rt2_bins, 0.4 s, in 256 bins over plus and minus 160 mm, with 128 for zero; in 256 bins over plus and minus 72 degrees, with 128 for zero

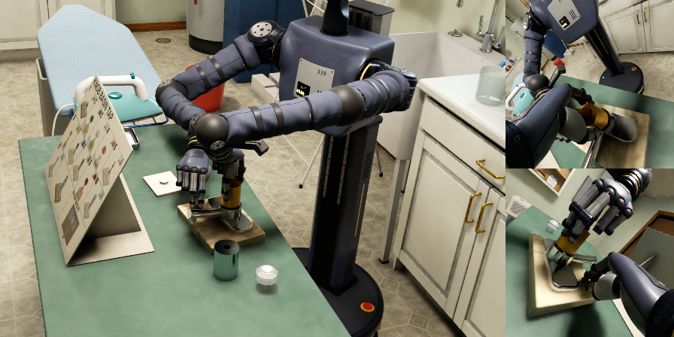R 604 47 36, 41 32 -85, 67 53 52, 0, tips 16 48 122, 25 53 126, 6 51 126, -10 42 58, -22 42 53. L 572 128 101, 0 0 -100, 89 45 0, 44, tips 14 -16 125, 24 -74 125, 7 -75 125, -10 -43 56, -22 -42 51. Camera 1540 1027 919, -66 -57 -50, -68 73 6

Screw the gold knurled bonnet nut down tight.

0 128 128 128 128 128 128 255 128 128 128 128 128 128 128 128 128 128 128 128 128 128 128 129 128 128 128 127 208 123 128 128 128 128 127 128 128 127 128 128 129 132 129 130 130
